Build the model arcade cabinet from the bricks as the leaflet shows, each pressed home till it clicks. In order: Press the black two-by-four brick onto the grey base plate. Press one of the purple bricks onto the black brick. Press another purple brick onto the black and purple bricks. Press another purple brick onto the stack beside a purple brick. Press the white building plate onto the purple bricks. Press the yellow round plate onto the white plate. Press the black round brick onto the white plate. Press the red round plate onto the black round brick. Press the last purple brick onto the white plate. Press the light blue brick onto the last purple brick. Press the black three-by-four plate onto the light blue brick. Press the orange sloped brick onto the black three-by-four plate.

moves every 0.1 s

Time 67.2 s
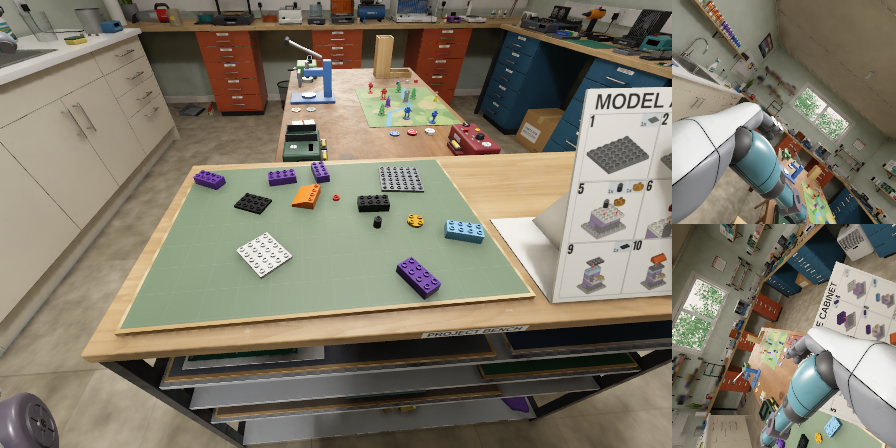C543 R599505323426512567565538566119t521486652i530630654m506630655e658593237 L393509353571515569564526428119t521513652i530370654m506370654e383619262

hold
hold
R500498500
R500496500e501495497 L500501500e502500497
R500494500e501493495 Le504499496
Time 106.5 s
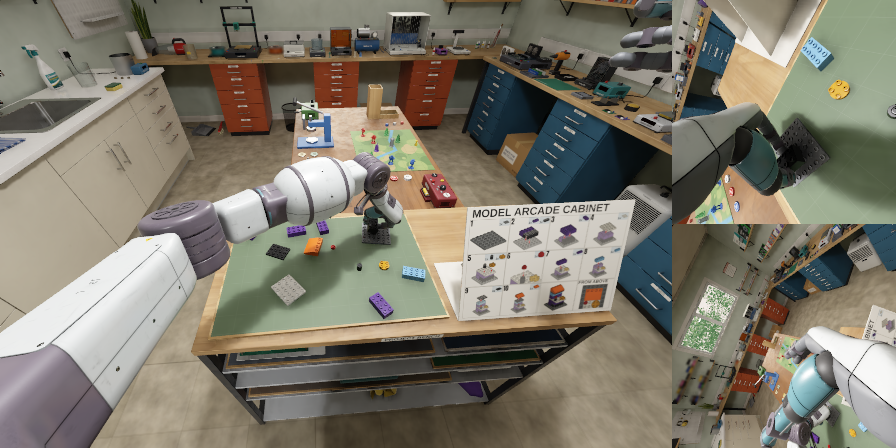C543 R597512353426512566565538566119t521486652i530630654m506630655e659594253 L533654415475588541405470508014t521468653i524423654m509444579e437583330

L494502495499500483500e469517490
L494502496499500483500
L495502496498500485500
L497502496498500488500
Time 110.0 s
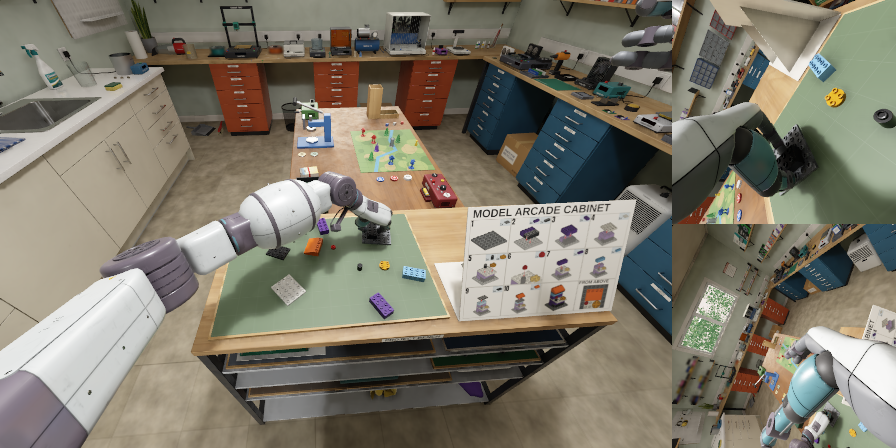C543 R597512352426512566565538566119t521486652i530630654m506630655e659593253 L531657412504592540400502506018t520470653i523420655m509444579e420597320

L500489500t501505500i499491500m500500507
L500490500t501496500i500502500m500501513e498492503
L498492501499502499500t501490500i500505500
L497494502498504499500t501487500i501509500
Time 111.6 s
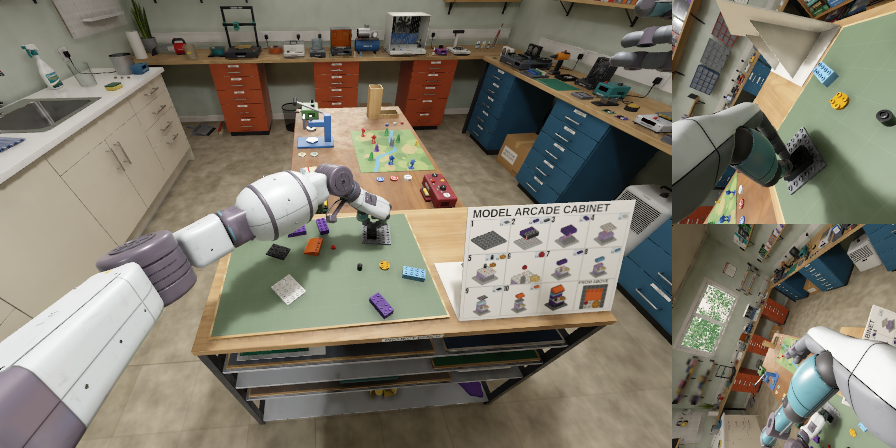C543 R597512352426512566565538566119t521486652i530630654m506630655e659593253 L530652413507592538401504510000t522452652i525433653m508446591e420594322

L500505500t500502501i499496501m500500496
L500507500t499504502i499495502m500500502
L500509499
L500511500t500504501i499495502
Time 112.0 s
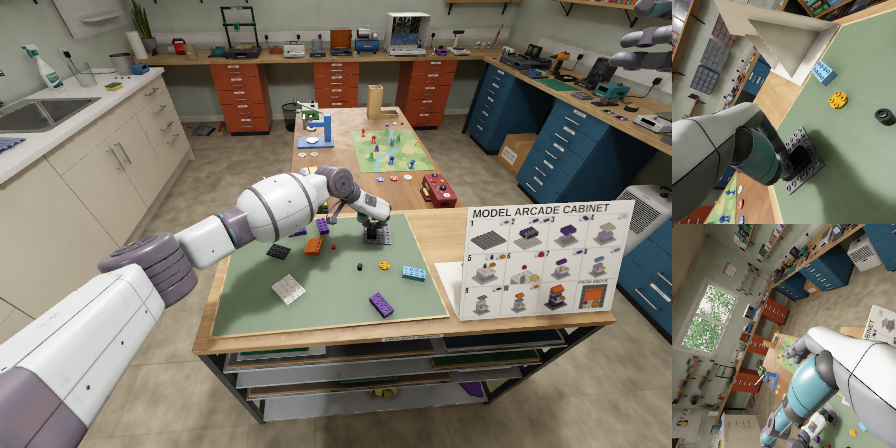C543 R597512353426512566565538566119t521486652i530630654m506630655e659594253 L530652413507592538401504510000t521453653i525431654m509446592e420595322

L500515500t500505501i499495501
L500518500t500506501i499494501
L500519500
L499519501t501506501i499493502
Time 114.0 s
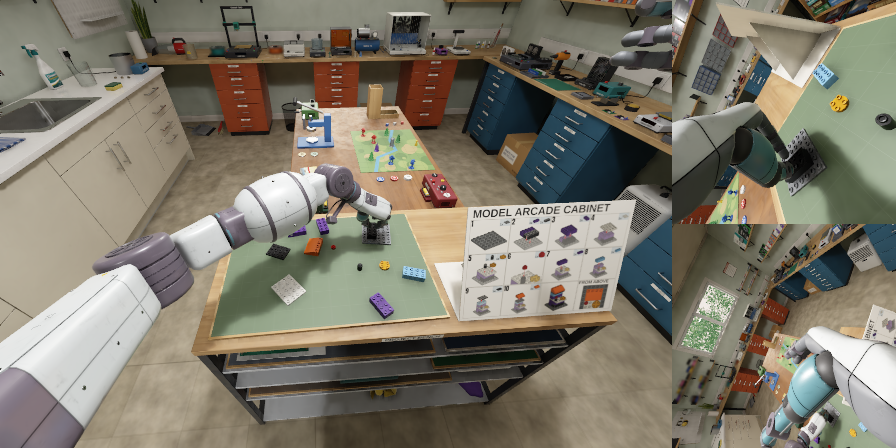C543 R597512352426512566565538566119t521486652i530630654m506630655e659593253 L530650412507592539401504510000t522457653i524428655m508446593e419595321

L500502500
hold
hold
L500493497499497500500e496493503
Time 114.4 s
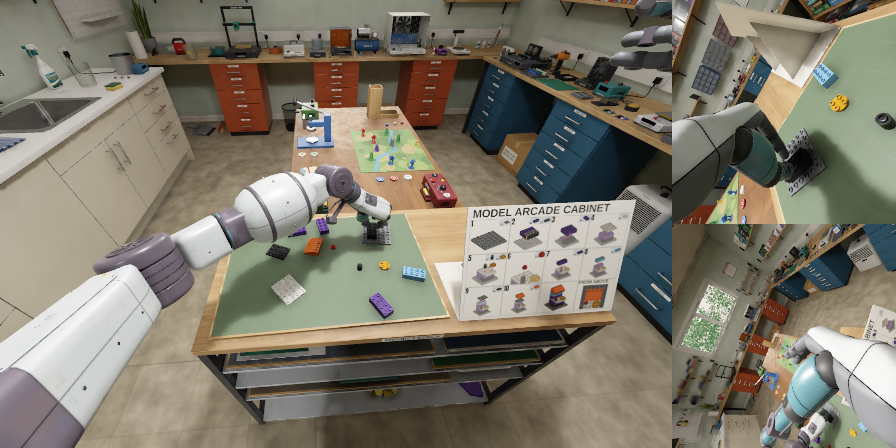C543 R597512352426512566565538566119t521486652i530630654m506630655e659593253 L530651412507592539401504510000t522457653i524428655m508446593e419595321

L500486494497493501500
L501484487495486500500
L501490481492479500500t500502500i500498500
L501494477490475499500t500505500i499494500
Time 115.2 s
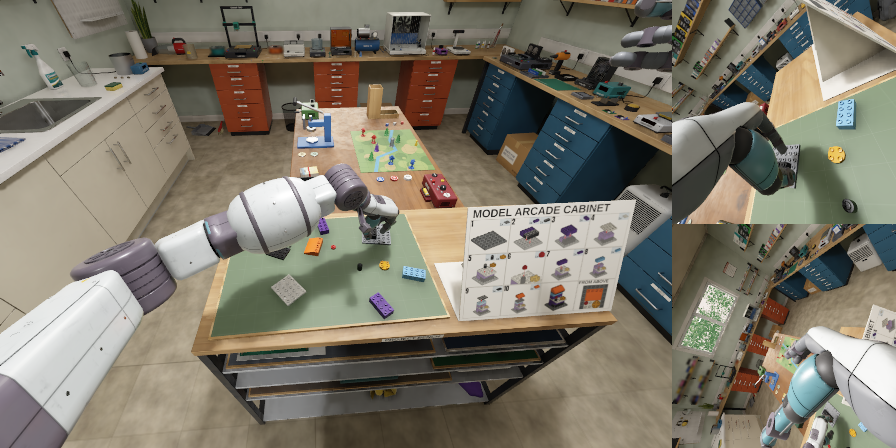C543 R597512352426512566565538566119t521486652i530630654m506630655e659594253 L530643395495598518412504453016t522467653i523416655m508446593e411596318

L500499473492474495500t500512500i498489500
L500500473492475494500t500512500i499489500
L499500474493475494500t500512500i499489500
L498502474493475494500t500511500i500489500e499521486
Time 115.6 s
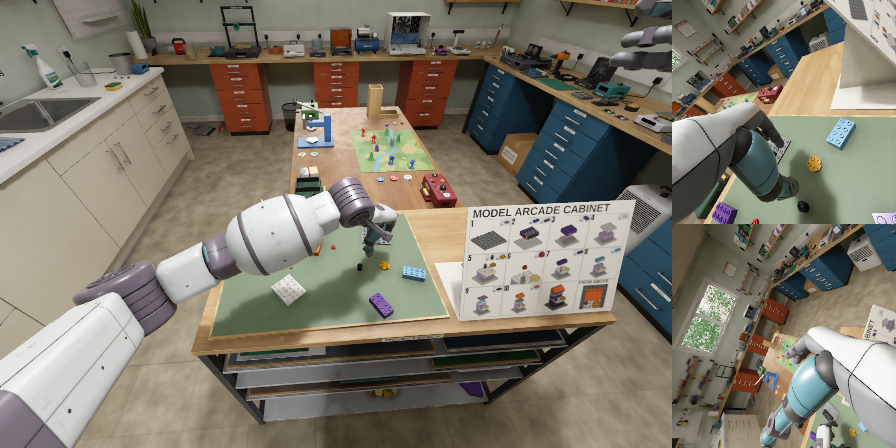C543 R597512352426512566565538566119t521486652i530630654m506630655e659594253 L530643382500600504439503420041t521484653i521400655m508446593e410605312

L498502473494475493500t500509500i500491500e499522484
L498502472495475492500e500525482
L499502472496475492500t500503500e503527480
L499504471497475492500e505528478
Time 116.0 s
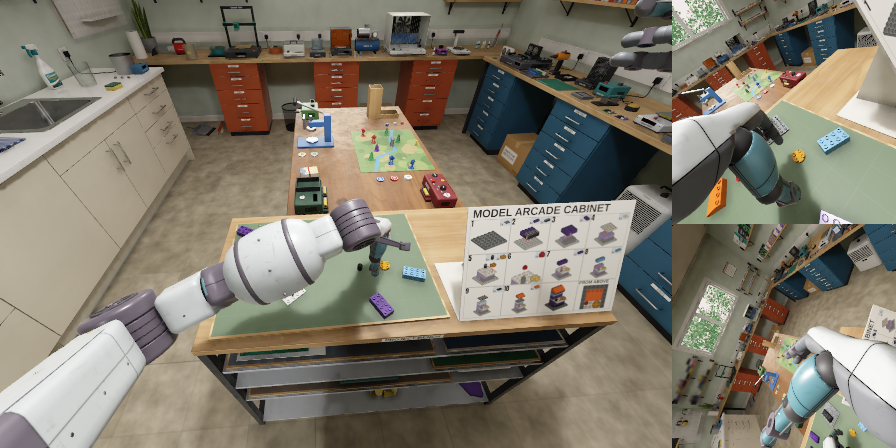C543 R597512352426512566565538566119t521486652i530630654m506630655e659593253 L530644370513599499473503404051t521491653i522393655m508446593e410615304

L499503471497475491500e506528476
L499505471498475491500e508530475
L499506471499475491500e511530474
L499507471500475491500
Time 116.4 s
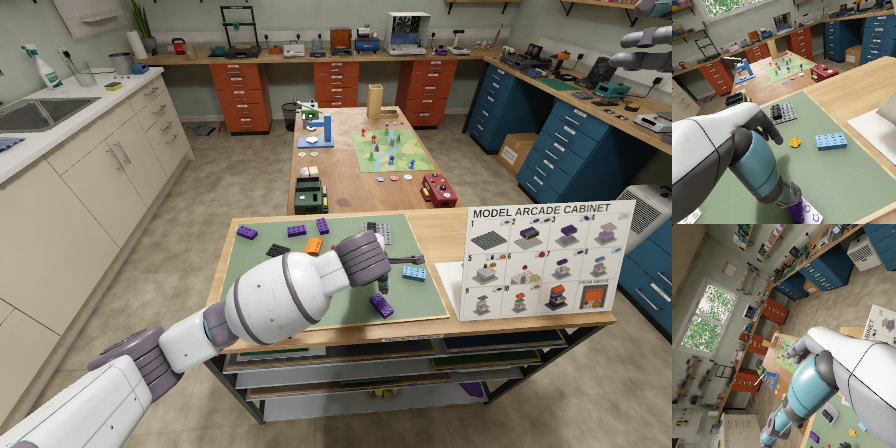C543 R597512352426512566565538566119t521486652i530630654m506630655e659594253 L529645358527596505511502401052t521491653i522393655m508446593e413628293

L499506472501475492500
L500509471502475492500
L501510473503476492500e518526471
L501511479502482494500
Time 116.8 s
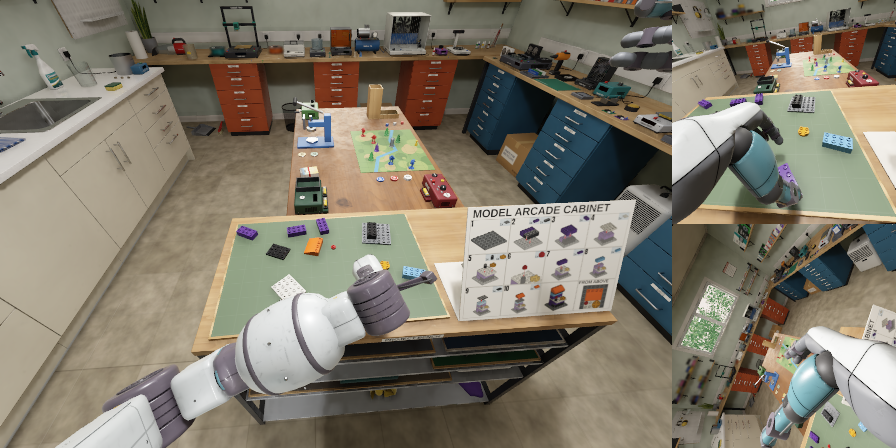C543 R597512352426512566565538566119t521486652i530630654m506630655e659593253 L529648348535592518542502409052t521491653i522393655m508446593e420640280

L501510487502487497500
L501509492501492499500
L501507495500495499500
L501504498
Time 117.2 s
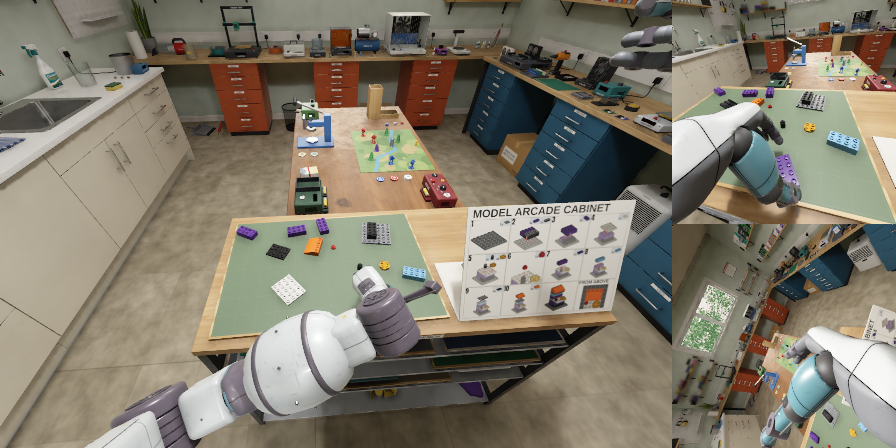C543 R597512352426512566565538566119t521486652i530630654m506630655e659593253 L529651344536590525555501416052t521491653i522393655m508446593e423645274

L500502498500499500500
L500501499
hold
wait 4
L500499499
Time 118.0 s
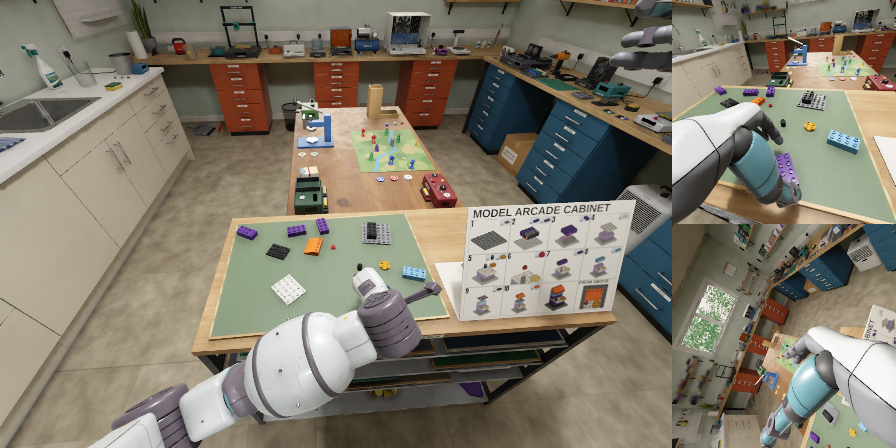C543 R597512352426512566565538566119t521486652i530630654m506630655e659593253 L529651344535590525556501417052t521491653i522393655m508446593e424645274

L500498499
L500499500
hold
hold
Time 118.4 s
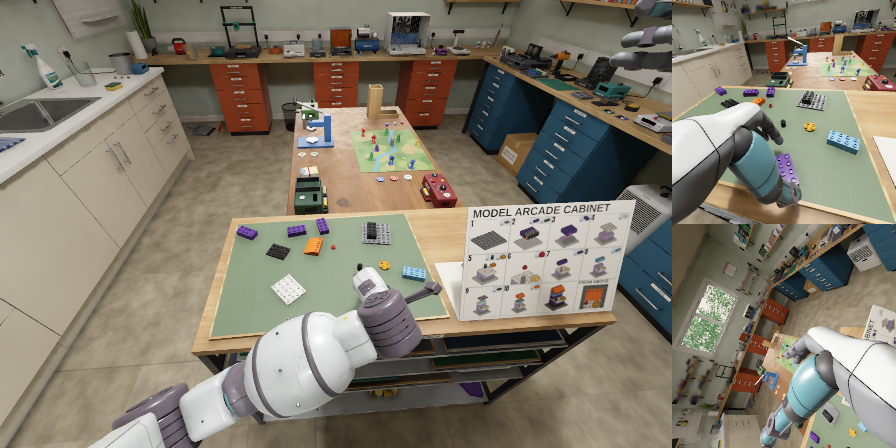C543 R597512352426512566565538566119t521486652i530630654m506630655e659593253 L529651343536590525556501417052t521491653i522393655m508446593e424645274

L500507500
L500513500
L499515500
L499511501t500498500e495500498
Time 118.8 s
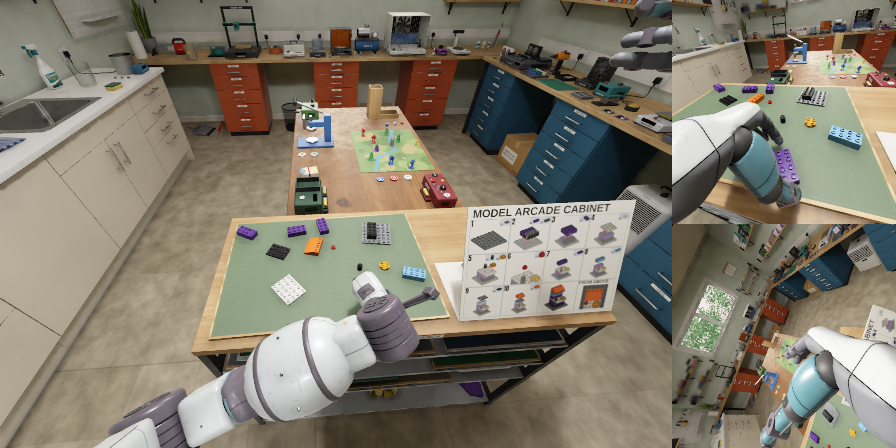C543 R597512352426512566565538566119t521486652i530630654m506630655e659593253 L529656344535590525555501417052t521491653i522393655m508446593e423646272

L500508500t500494500i500503500
L500505500
Lt500495500
Lt500496500i500503500
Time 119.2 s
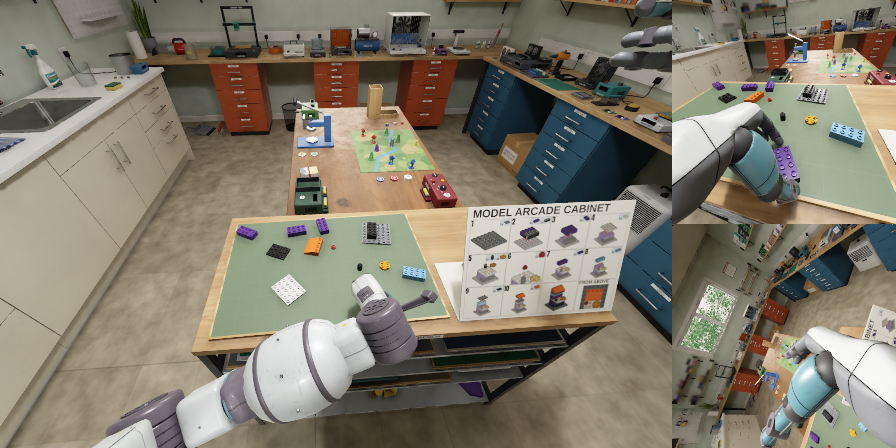C543 R597512352426512566565538566119t521486652i530630654m506630655e659593253 L529658344535590525556501417045t521486653i522396655m508446593e422646271

Lt500496500
Lt500496500i500503500
Lt500496500i500504500
hold
Lt500501500i500500499
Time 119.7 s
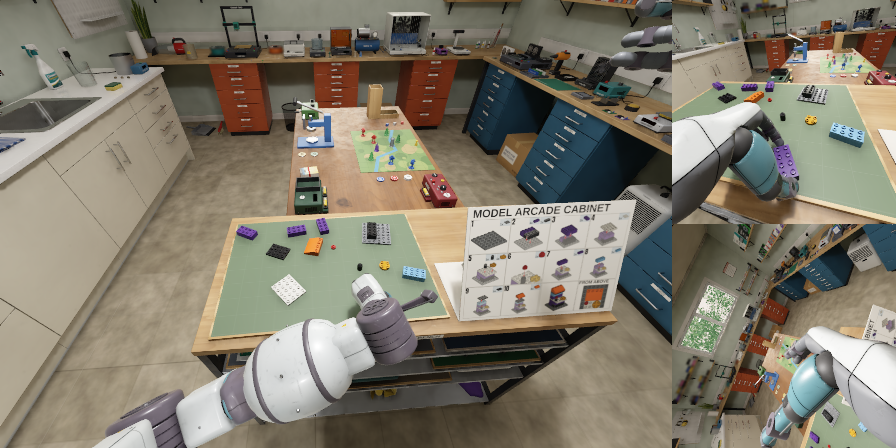C543 R597512352426512566565538566119t521486652i530630654m506630655e659593253 L529657344535590525556501417038t521481653i522399655m508446593e422646271

Lt501489499i501511499m500500498
L500499500t502476496i503524497m500501496
L501493501t503466492i504533493
L501486504500501500500m500500496
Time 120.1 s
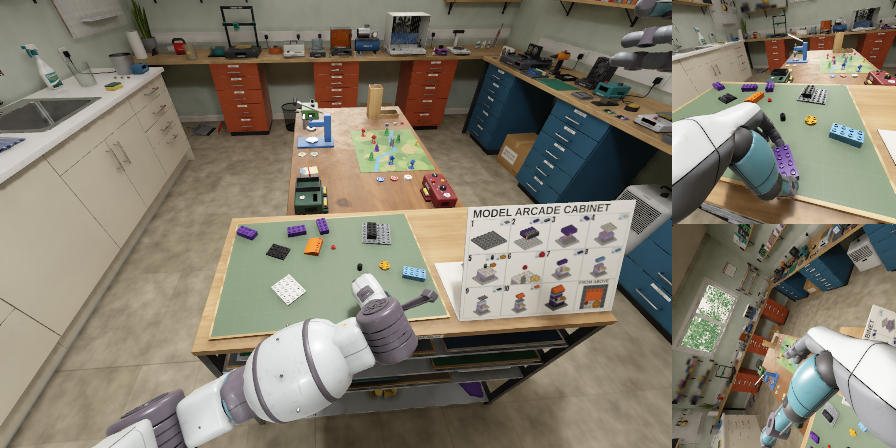C543 R597512352426512566565538566119t521486652i530630654m506630655e659593253 L529656344536590525555501417035t522479653i522402655m508446590e423646272

L502481516500505500500t502465491i504534492m500500496
L504480531500509500500m500500496e495484525
L505483543500512500500t503465492m500500496e493479531
L506486549500514500500e492477531
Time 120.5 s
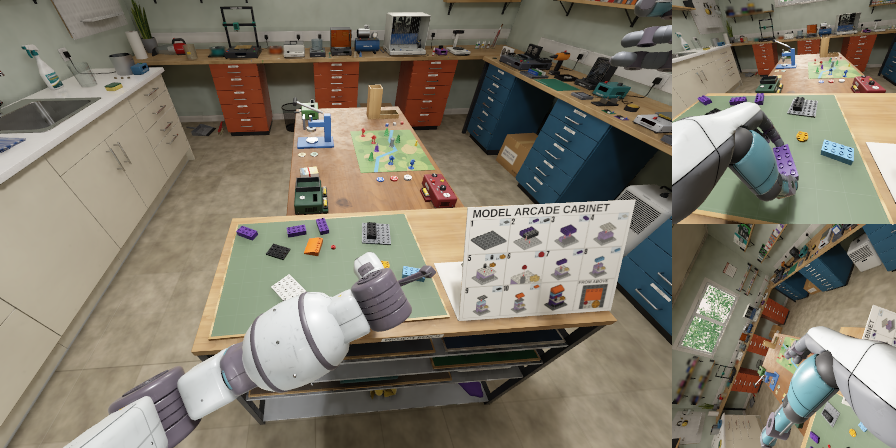C543 R597512352426512567565538566119t521486652i530630654m506630655e659593253 L531648355538590521546502411035t521479653i521402654m508446585e422640281

L506490551500514500500m500500496e494478529
L506490552501513499500e496477528
L507493552500513499500m500500497e497477527
L507495553500514499500t503465491m500499498e499477526
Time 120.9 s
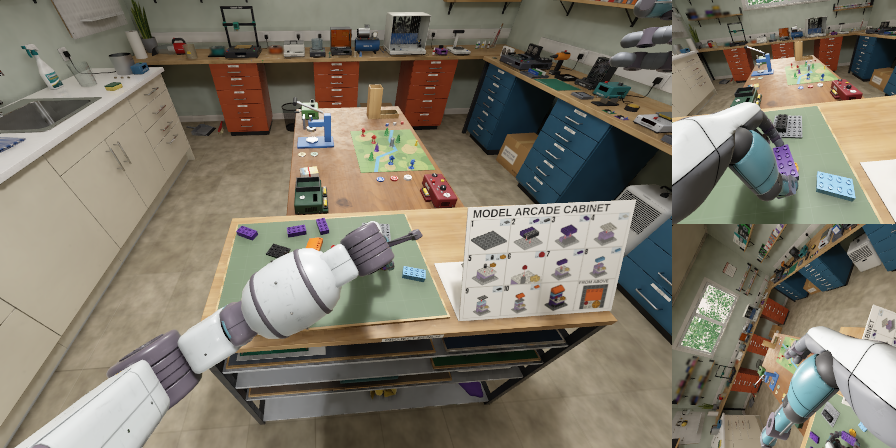C543 R597512353426512567565538566119t521486652i530630654m506630655e659593253 L534645377541591513527501404035t521479653i521402654m508446581e420630294

L507497553501514499500e502477525
L506500553501514499500m500498498e504477524
L506503553501513499500e507477524
L506507550501513499500
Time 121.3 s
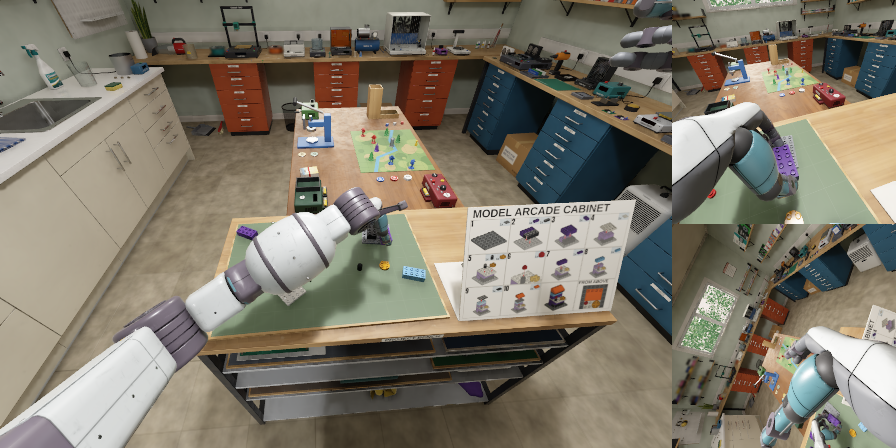C543 R597512353426512567565538566119t521486652i530630654m506630655e659593253 L537644399542590504506501400036t521479653i521402654m508444578e423620305

L505512541501511499500
L503514531501509499500
L501516517
L500514506
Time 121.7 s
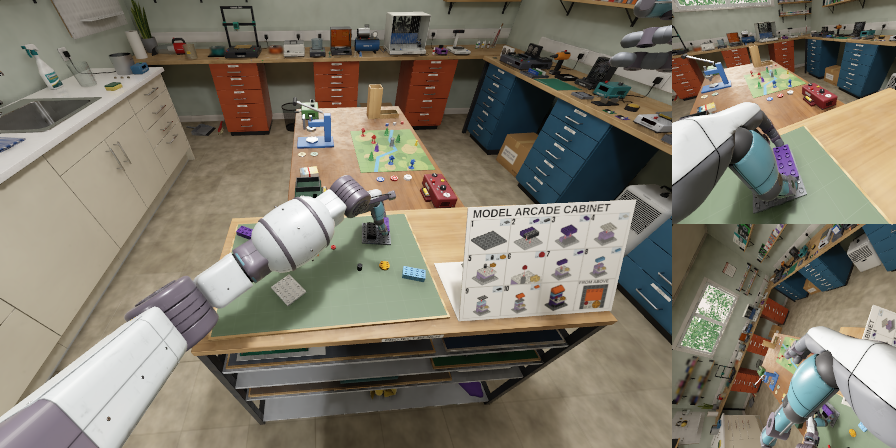C543 R597512352426512567565538566119t521486652i530630654m506630655e659593253 L539650412543590498493501400036t521479653i521402654m508444578e427615310

L500511500
L500506500500500500500
L500504500
hold
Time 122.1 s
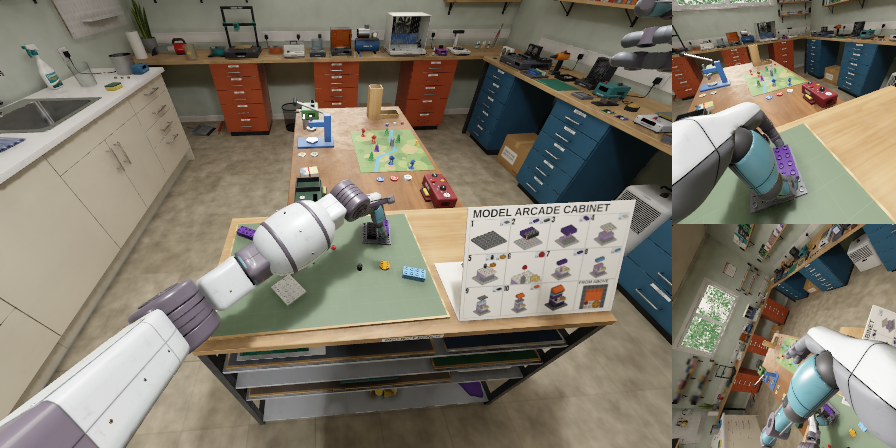C543 R597512352426512566565538566119t521486652i530630654m506630655e659593253 L539653413543590498493501400036t521479653i521402654m508444578e428616310

hold
hold
L500500500
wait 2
L498501500499500499500
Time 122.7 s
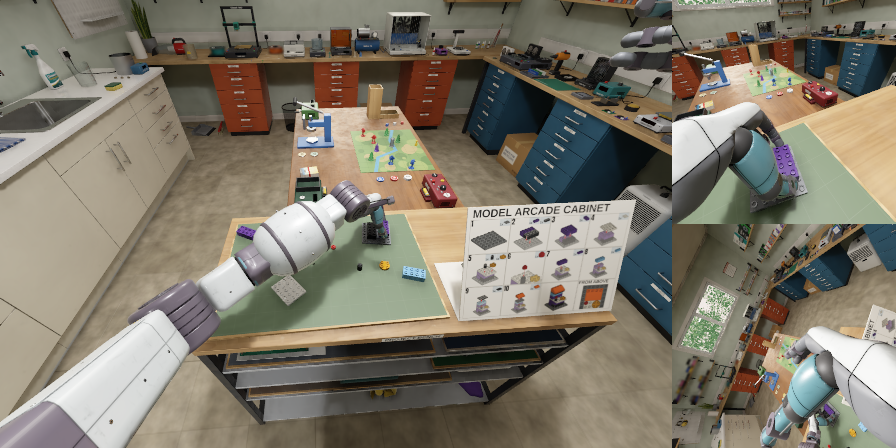C543 R597512352426512566565538566119t521486652i530630654m506630655e659593253 L539653413543590498493501400036t521479653i521402654m508444578e428616310

L495502500498501498500
L495502501498501498500
L497502501
L499502500
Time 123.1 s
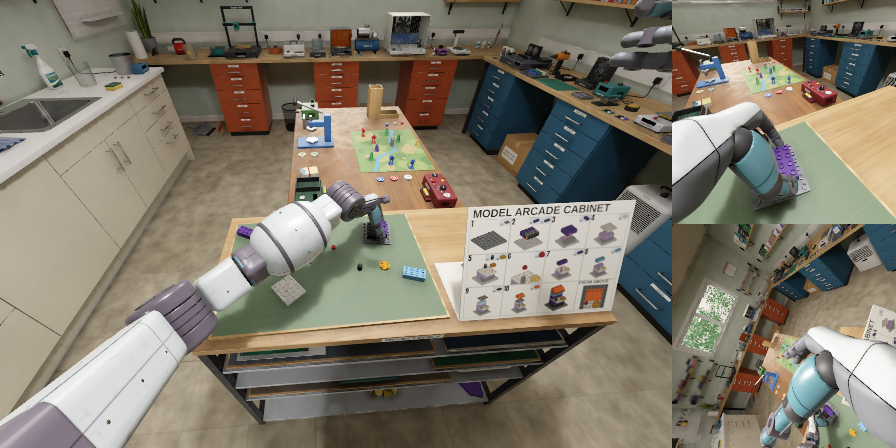C543 R597512352426512566565538566119t521486652i530630654m506630655e659593253 L537654413545589496492499400036t521479653i521402654m508444578e427616309

L499503499
L500503500
L500503500
L500504500
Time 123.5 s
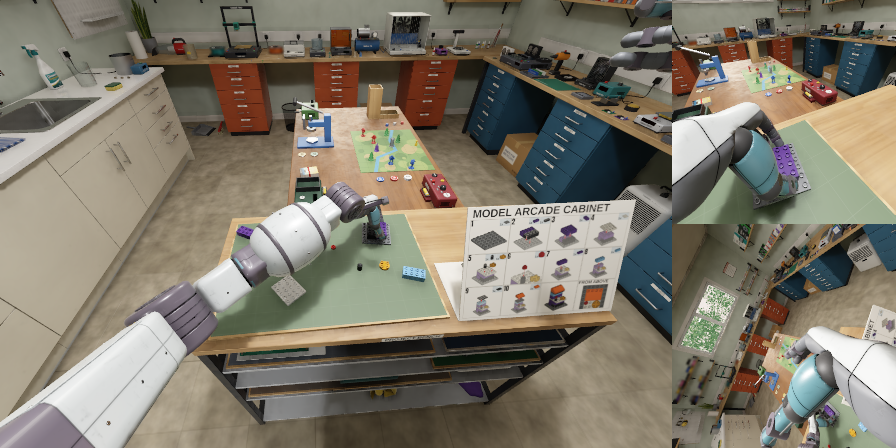C543 R597512352426512566565538566119t521486652i530630654m506630655e659593253 L537655413545589496492499400036t521479653i521402654m508444578e427616309

L500507500
L500510500e499501499
L500513500501500500500
L500516500
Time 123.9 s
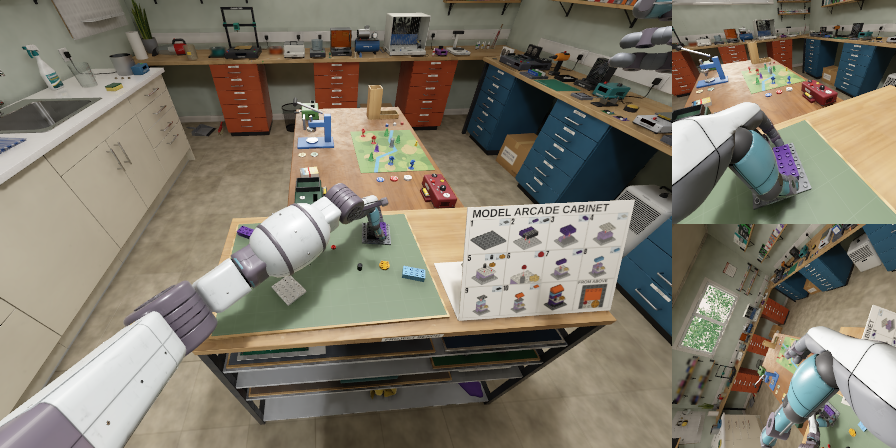C543 R597512353426512566565538566119t521486652i530630654m506630655e659594254 L537656413546589497492501400036t522479653i521402654m508444578e426617310

L500518500
L500516500
hold
hold
hold
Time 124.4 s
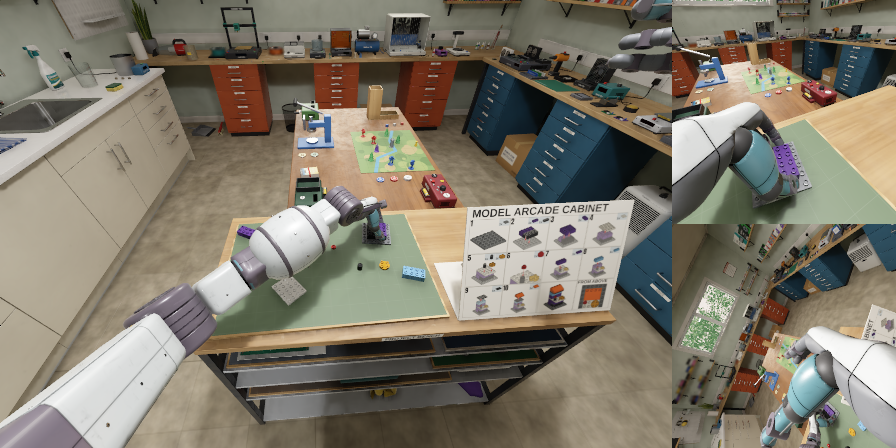C543 R597512353426512566565538566119t521486652i530630654m506630655e659594254 L537657413546589497492501400036t523479653i522402654m508444578e426617309

L500511500t500474495i503526496
L500507500500499501500t500491499i501509499
L500504500500500500500t500501500i500501500
L499501500i499500500
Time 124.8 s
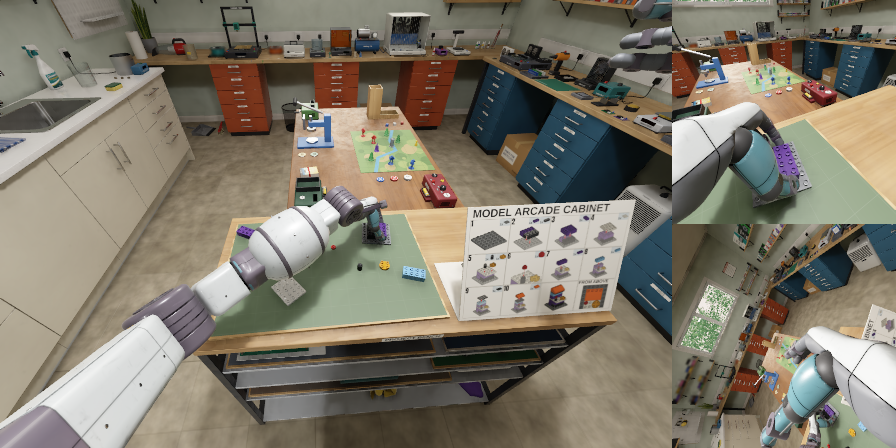C543 R597512353426512566565538566119t521486652i530630654m506630655e659594253 L537656412546589497491501400037t524479653i522400654m508444578e426617308

L499500500t500501500i499500500
L499498500t500501500i500501500
Lt500503500i501498500
Lt499508500i501494500m500501504
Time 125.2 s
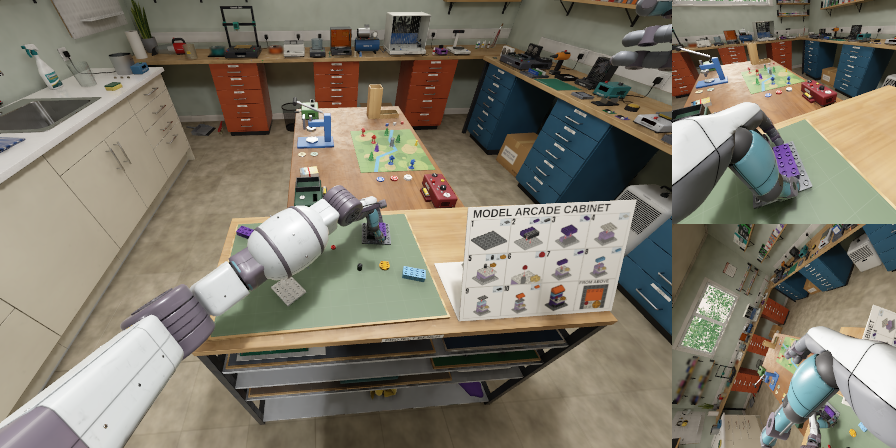C543 R597512352426512566565538566119t521486652i530630654m506630655e659593253 L537656412546589497491501400040t524482653i521399654m508444578e425617308

Lt498508500i500493500m500502509
Lt498505500i499497500m500502509
Lt499501500i500501500m500501509
Li500503500m500500506
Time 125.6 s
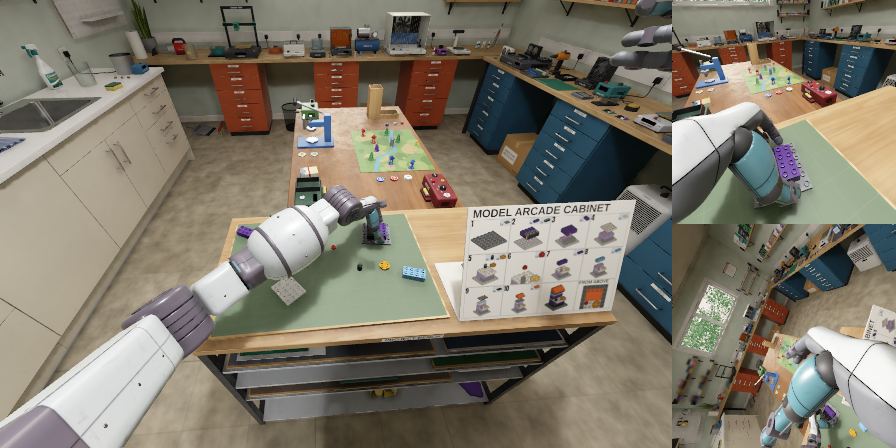C543 R597512352426512566565538566119t521486652i530630654m506630655e659593253 L536656412546589497491501400049t522489653i521394654m508446588e425617308

hold
L500502500m500499502
hold
hold
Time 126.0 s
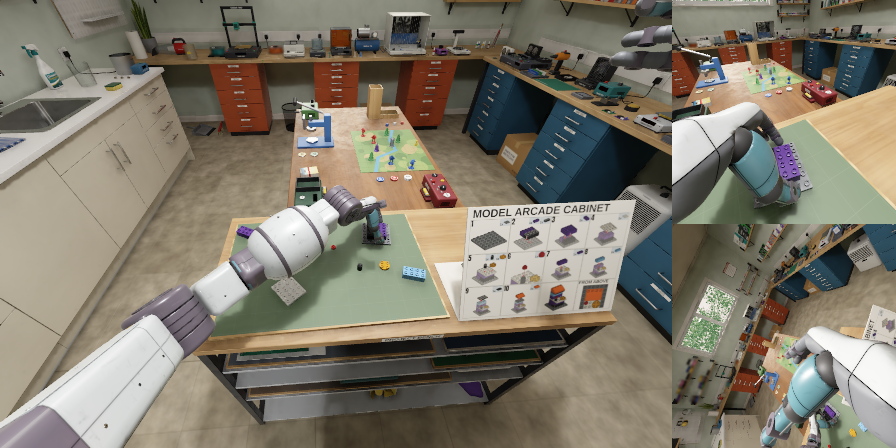C543 R597512352426512566565538566119t521486652i530630654m506630655e659593253 L536656412546589497491501400048t522489653i522396654m508446592e425617308

hold
L500492499
L497483499500501501500
L485480501501509505500
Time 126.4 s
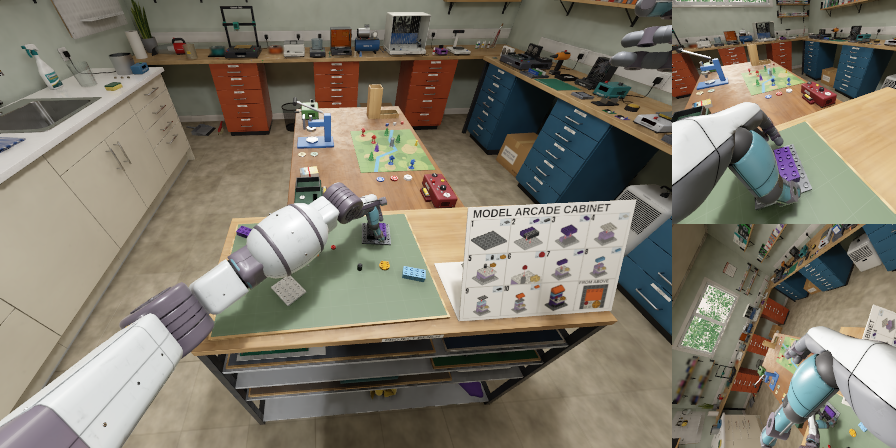C543 R597512352426512566565538566119t521486652i530630654m506630655e659593253 L536653412546589497491501400048t522489653i522396654m508445593e424616309

L471483501501517509500t500501500i500499500e473471514
L461487501502522511500t500503500i500497500e468468513
L456491501503523511500e468471508
L454494500504524511500
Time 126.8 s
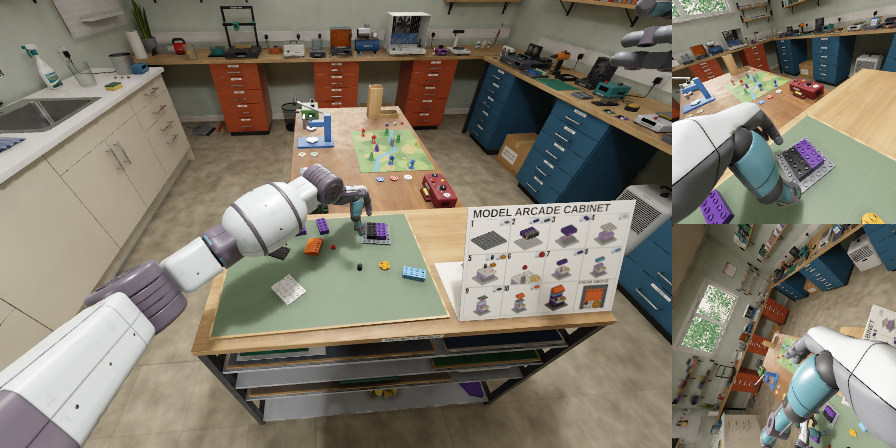C543 R597512352426512566565538566119t521486652i530630654m506630655e659594253 L521647412530595490463502407051t522491653i521394654m508445593e412604313

L453494499505524511500
L452495499506524510500
L452496499506523509500
L451498499507523509500
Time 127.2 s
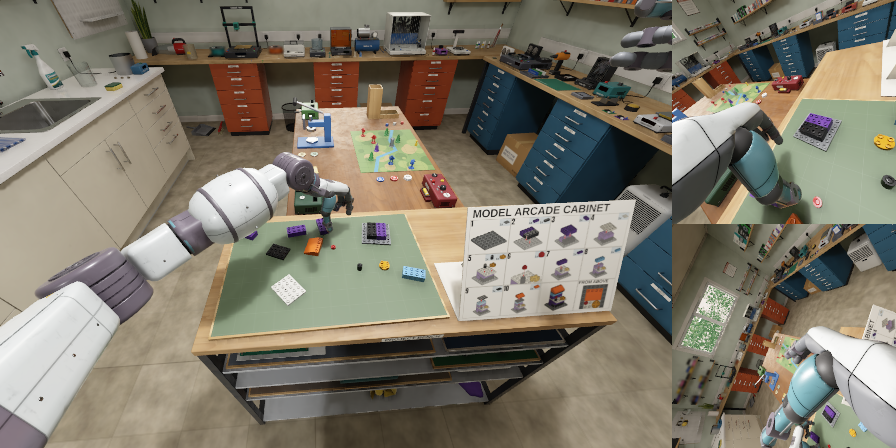C543 R597512352426512566565538566119t521486652i530630654m506630655e659594253 L500645412512599492434502425052t522491653i522393654m508445593e400597313

L450499498508524508500
L450499498509524507500e473488491
L450500498510524507500
L449501498510523506500
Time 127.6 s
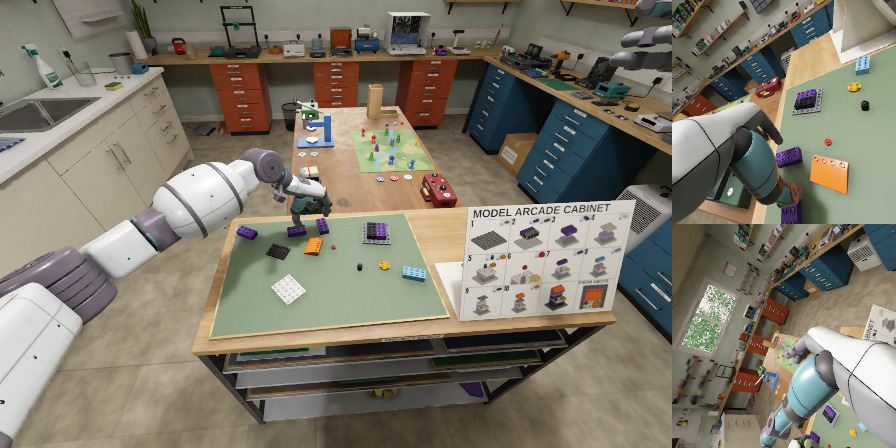C543 R597512352426512566565538566119t521486652i530630654m506630655e659594253 L478644412499600505412502453052t522491653i522393654m508445593e389592309

L449503497510523505500
L449502497511523503500
L449502498511523502500
L448504498511523502500e479498484
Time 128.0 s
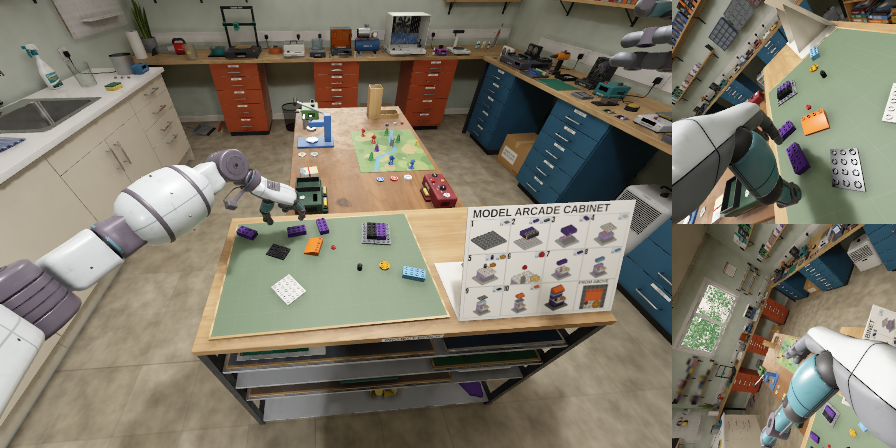C543 R597512352426512566565538566119t521486652i530630654m506630655e659594253 L456644411499597523401502485052t522491653i522393654m508445593e378592301

L449505498511523501500e481498485
L450506498512523500500e485501485
L452507498512523499500e489503487
L458509499510521498500e494503491
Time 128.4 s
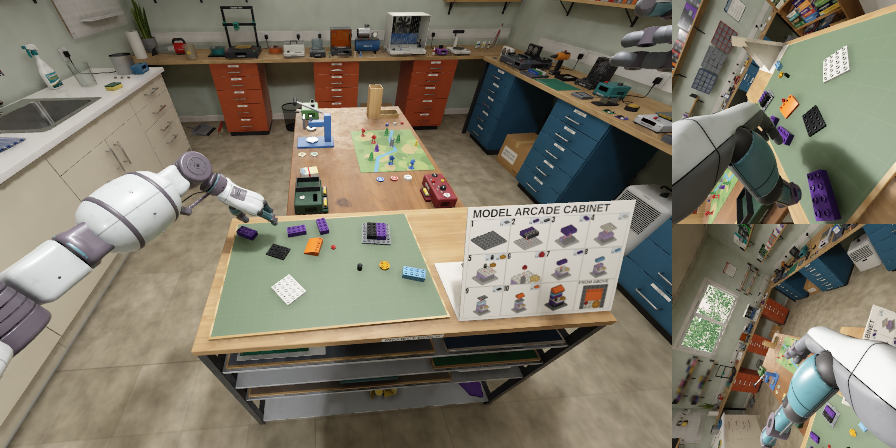C543 R597512352426512566565538566119t521486652i530630654m506630655e659594253 L435646411509592539402501520052t522491653i522393654m508445593e371592294

L466510499508518498500
L476509500506512498500
L486509500504507499500
L493508500502504500500
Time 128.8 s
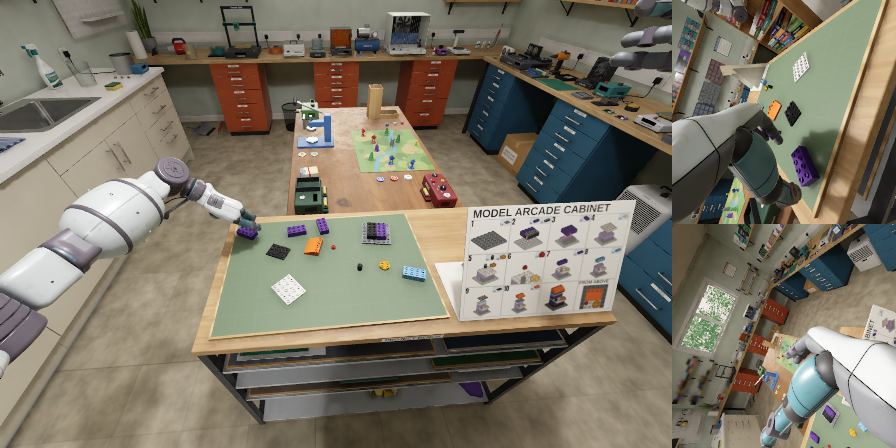C543 R597512352426512566565538566119t521486652i530630654m506630655e659593253 L424650411520587545408502539052t522491653i522393654m508445593e371594292

L496504501501503500500
L497502501
hold
L500501500
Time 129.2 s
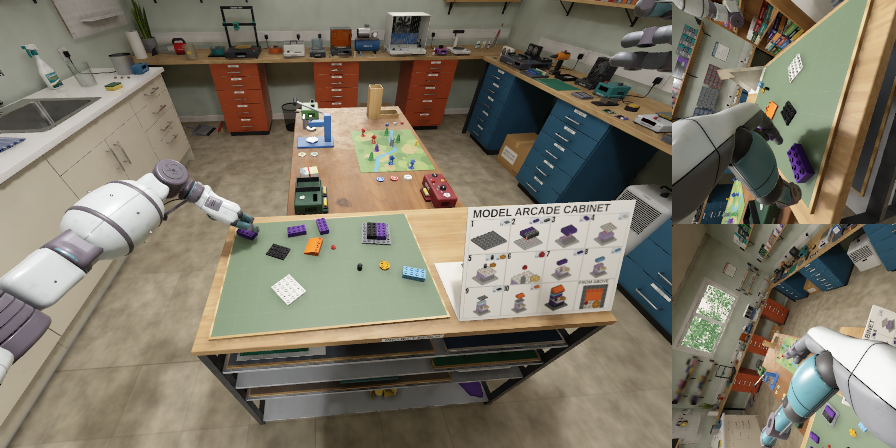C543 R597512352426512566565538566119t521486652i530630654m506630655e659593253 L423651411522587545409501542052t522491653i522393654m508445593e371594293

hold
hold
L500506500
L501513499
L501516499
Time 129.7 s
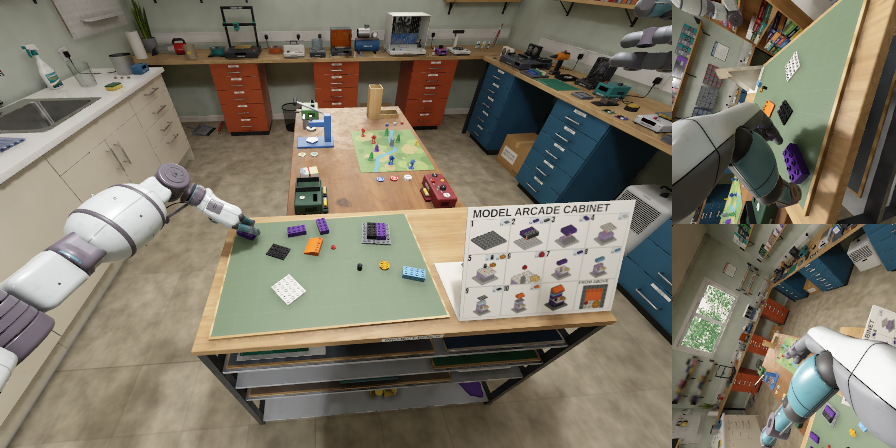C543 R597512353426512566565538566119t521486652i530630654m506630655e659593253 L423655411522587545409501542052t522491653i522393654m508445593e372595293

L500513500t500497500i500503500
L500508500t500493500i500506500
L500505500500500501500i500506500
L500502500t500495500i500506500
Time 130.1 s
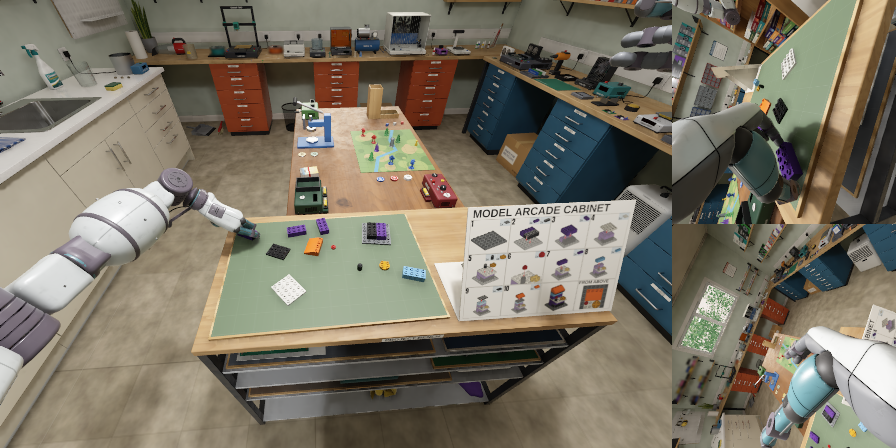C543 R597512352426512566565538566119t521486652i530630654m506630655e659593253 L423658411521587545409501542044t522486653i522398654m508445593e373597293

Lt500496500i500505500
Lt500496500i500505500
Lt500496500i500500501
Lt500489499i501511499m500500499
Lt501477497i503524496m500501496
Lt502467493i505535492
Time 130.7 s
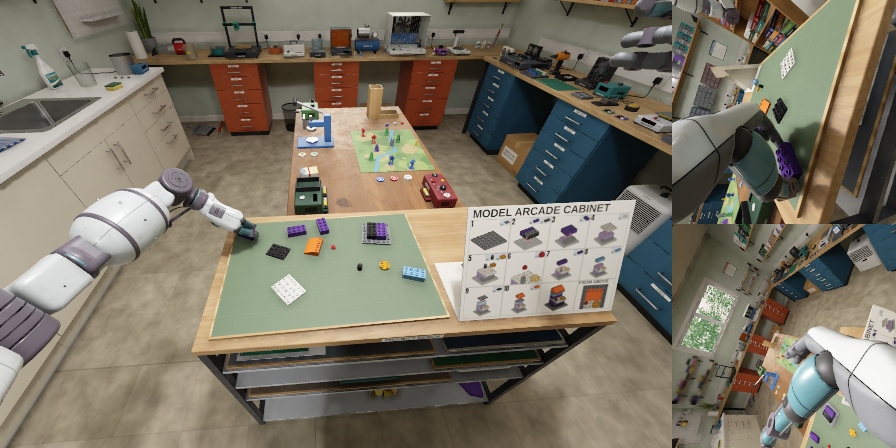C543 R597512352426512566565538566119t521486652i530630654m506630655e659593253 L423658411521587545409501542037t521482653i521403655m508445592e373597293

Lm500500496
Lt503465492i505534492m500500496
Lm500500496
Lm500500496
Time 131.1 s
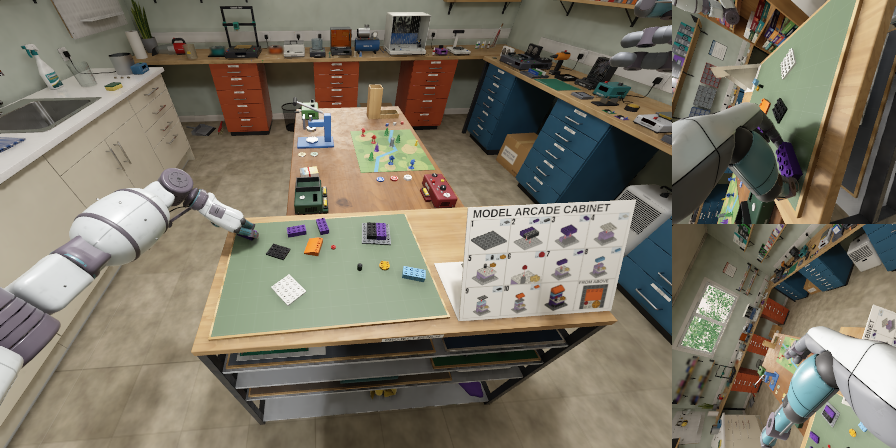C543 R597512352426512566565538566119t521486652i530630654m506630655e659593253 L423658411521587545409500542036t521481653i522404654m508446586e373597293

L500499500
Lm500500496
hold
Lm500500497
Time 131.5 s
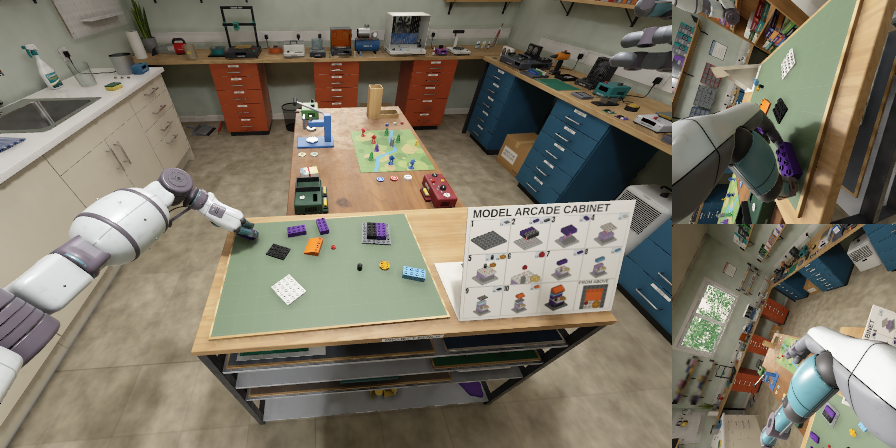C543 R597512352426512566565538566119t521486652i530630654m506630655e659593253 L423658411521587545409500542036t521481653i522404654m509446581e373597293

Lm500499498
L501496500
L502489500
L511484500500499500500e495493500
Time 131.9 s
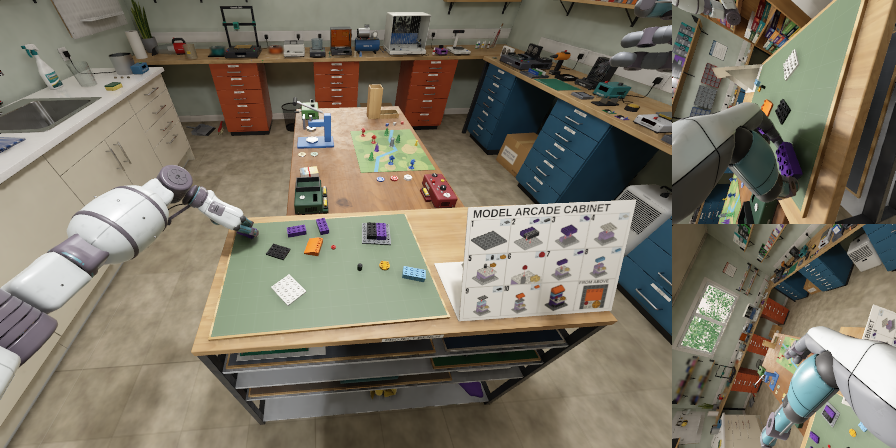C543 R597512352426512566565538566119t521486652i530630654m506630655e659593253 L424655411521587545409500541036t521481653i522404654m509445579e373596293

L526483499500497500500
L541484498500496500500
L549486498500496499500
L553489498500496499500e508502506
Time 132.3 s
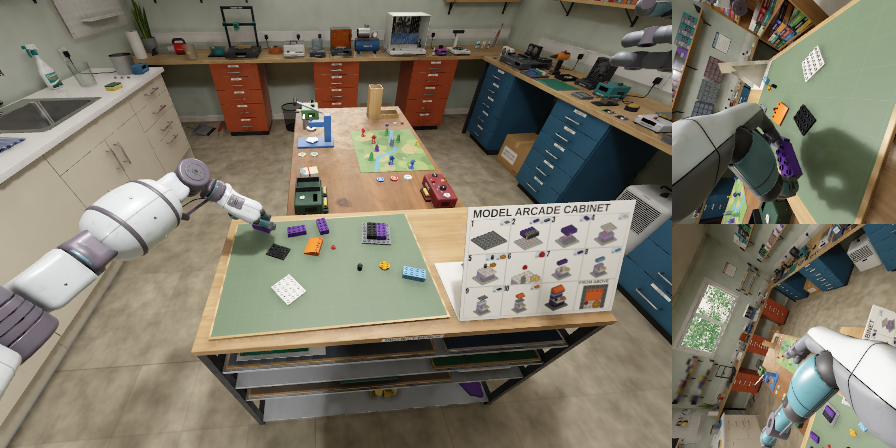C543 R597512352426512566565538566119t521486652i530630654m506630655e659593253 L442649410518587546407501536036t521481653i522404654m509445579e373596294

L554491498500496500500
L553491499501495500500
L553494498500495499500
L553495498500496499500e516504512
